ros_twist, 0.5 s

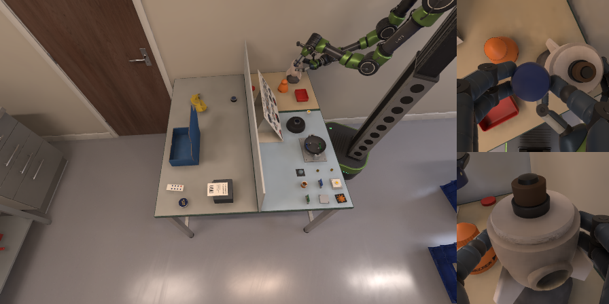R 603 -4 933, 94 23 -26, 23 -97 0, 79, tips 0 -47 145, 12 49 146, -12 50 146. L 599 63 1015, 37 -1 -93, -5 -100 -1, 31, tips 0 23 145, 12 -25 147, -12 -25 146. Base. Camera 351 1461 2003, 29 -44 -85, -88 -47 -5

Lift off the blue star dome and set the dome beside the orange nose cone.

right_twist: {linear: {x: 0.000, y: 0.000, z: 0.000}, angular: {x: 0.00, y: 0.00, z: 0.00}}
right_gripper: {position: 0.064}
right_thumb: {thumb_x: 0.000, thumb_y: 0.000, thumb_z: 0.000}
right_index: {index_x: 0.000, index_y: 0.000, index_z: 0.000}
right_middle: {middle_x: 0.000, middle_y: 0.000, middle_z: 0.000}
left_twist: {linear: {x: -0.021, y: 0.174, z: -0.145}, angular: {x: 0.00, y: 0.00, z: 0.05}}
left_gripper: {position: 0.016}
left_thumb: {thumb_x: 0.000, thumb_y: 0.000, thumb_z: 0.000}
left_index: {index_x: 0.000, index_y: 0.000, index_z: 0.000}
left_middle: {middle_x: 0.000, middle_y: 0.000, middle_z: 0.000}
cmd_vel: {linear: {x: 0.000, y: 0.000}, angular: {z: 0.000}}
